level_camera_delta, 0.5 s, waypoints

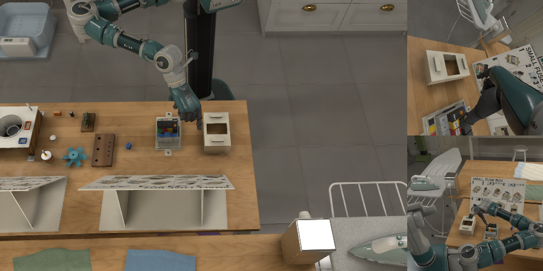R -32 1036 657, -14 98 -12, 71 1 -71, 72, tips 15 -13 123, 15 105 124, 7 43 74, -10 40 66, -21 39 60. Base. Camera 1172, 2 87 49, 100 -2 0

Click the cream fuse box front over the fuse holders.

R583516497515427492500t500500500i500500500m500501499l500500500 B500500500
